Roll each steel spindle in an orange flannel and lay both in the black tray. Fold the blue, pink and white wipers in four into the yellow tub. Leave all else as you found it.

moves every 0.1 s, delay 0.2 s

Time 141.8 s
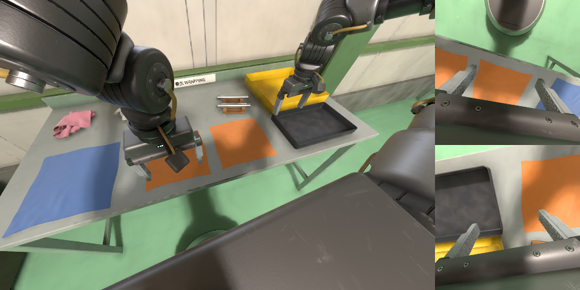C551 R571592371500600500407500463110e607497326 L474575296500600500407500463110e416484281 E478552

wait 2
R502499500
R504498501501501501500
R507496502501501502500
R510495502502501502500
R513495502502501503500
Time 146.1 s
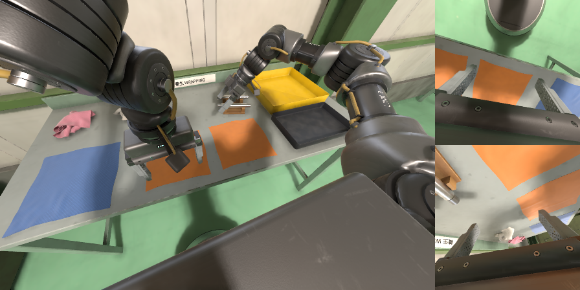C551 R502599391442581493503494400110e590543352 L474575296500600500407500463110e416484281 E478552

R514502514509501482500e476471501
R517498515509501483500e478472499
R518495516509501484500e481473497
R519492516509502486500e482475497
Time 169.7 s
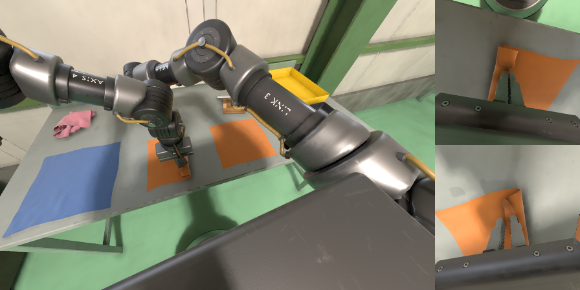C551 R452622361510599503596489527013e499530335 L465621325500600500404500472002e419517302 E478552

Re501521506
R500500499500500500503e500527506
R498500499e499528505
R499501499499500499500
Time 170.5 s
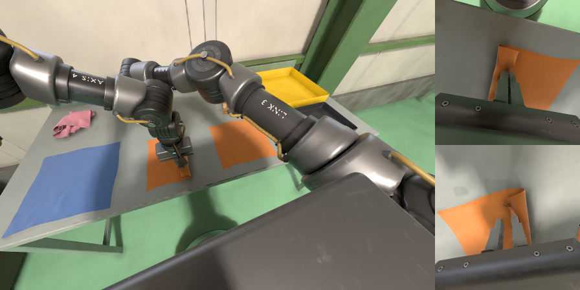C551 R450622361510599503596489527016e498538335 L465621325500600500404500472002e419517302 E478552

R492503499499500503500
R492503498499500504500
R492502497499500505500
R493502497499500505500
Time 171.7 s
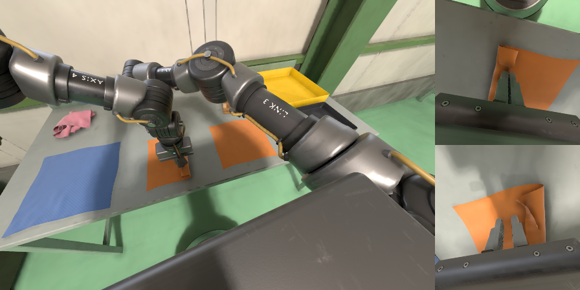C551 R444623359501600500596500528016e499539336 L465621325500600500404500472002e419517302 E478552

hold
R501501500
hold
hold
hold
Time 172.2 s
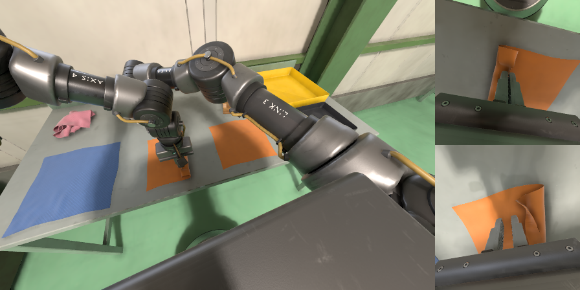C551 R444624359501600500596499528016e499539337 L465621325500600500404500472002e419517302 E478552

L500500500501500495500
L499500499503500490500
L498500499504500486500
L498500499505500485500
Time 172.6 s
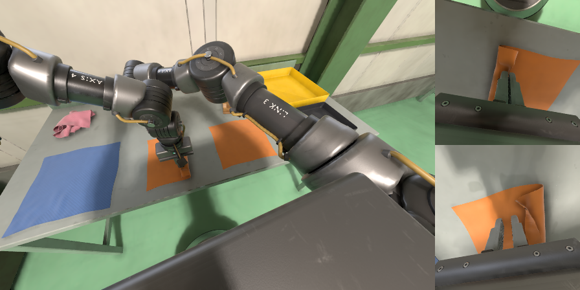C551 R444624359500600500596500528016e499539337 L465621325502600500404502472002e417517302 E478552

L499500500505500484500e458511487
L499500500504500484500e468500486
L499500500504500485500e486484487
L498499499504500488510e500473489
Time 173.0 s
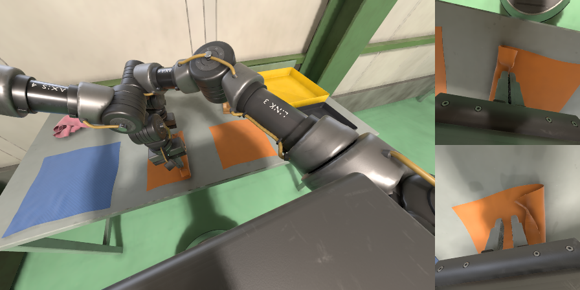C551 R445624359501600500596499528016e499539337 L464622325523597507407524473002e400522298 E478552

L498498498502500493507e504478493
L497498499501500497511
L496499499e501494498
L495500499500500500505e502493498
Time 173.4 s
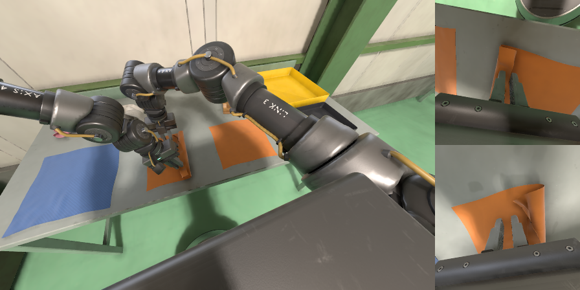C551 R445624359501600500596499528016e499539337 L463621325538592511412540474012e398514294 E478552

L494500498499500502500e502496499
L493501498498500504500e499498499
L492501498498500505500e502499500
L491502498498500506500e504498501
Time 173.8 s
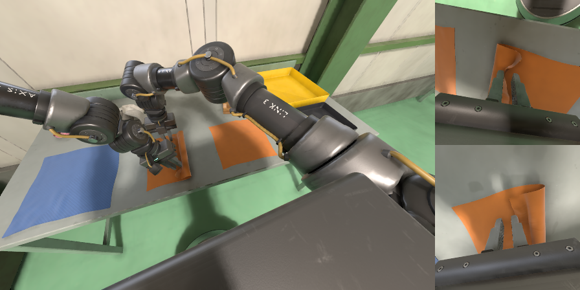C551 R445624359501600500596499528016e499539337 L461621324538592511412540474016e398512293 E478552

L491503497498500508500e510496503
L491504497498500510500
L492504497497500511500
L492503497497500510500
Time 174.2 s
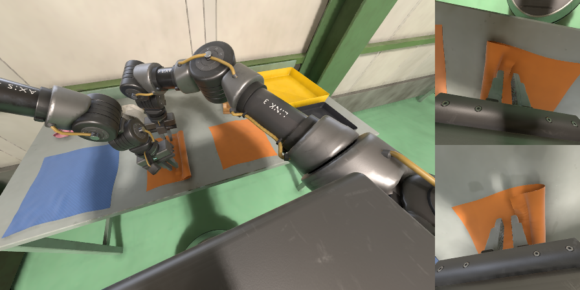C551 R445624359501600500596499528016e499539337 L458622323530595509409531473016e400511293 E478552

L495501499498500507500
L497500500
L499500500
hold
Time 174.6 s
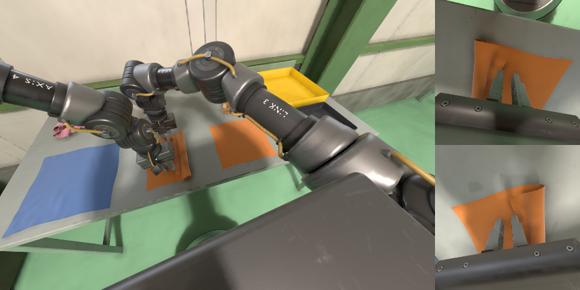C551 R445624359501600500596499528016e499539337 L454623322517598505406518472016e407508295 E478552

R500499500500499501504
R501495501501497503500 L500497499
R503490502503494505511e519485512 L499495499
R505485502504490508500e529479517 L497491498
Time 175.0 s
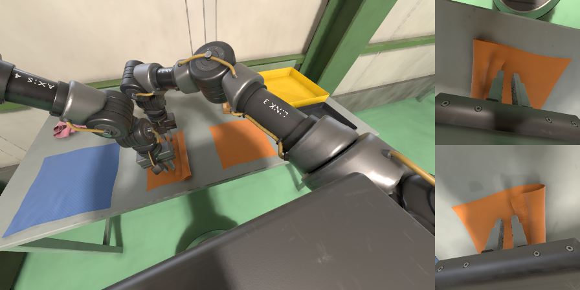C551 R445624359500600500596500528016e500539337 L454623322516599505406517472016e408508295 E478552

R506482502505488510507 L496489498
R507483501506487511500 L494489498
R507487499506486511507 L493490497e490496493
R507492497506486511500 L492491495499500501500e490496493
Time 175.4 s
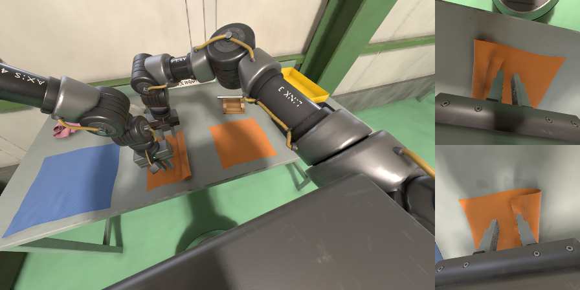C551 R446618360490599505591507540034e511532343 L453620322516599505406517472016e406505293 E478552

R508495496506486511507 L491492495499499501503
R509496494505486511500 L491493495
R509497494505486511508 L490494495500499502504e491497494
R509498494506486511500 L489496494499499502500
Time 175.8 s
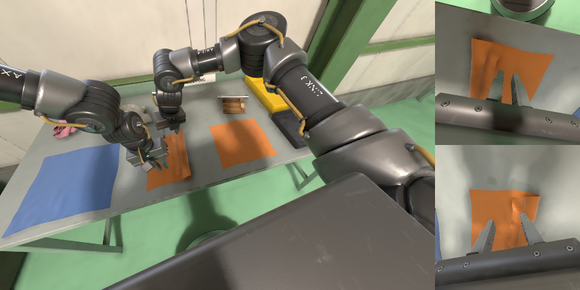C551 R449614359473596510579516559048e527529350 L450616320516599504406516472016e403503290 E478552

R508498494506487511507 L489497494499499502500
R509497493505487511500 L488497494499499502500
R509496493505486511507 L489497494499499503500e492499496
R509496494506486511500 L489497494e489502496
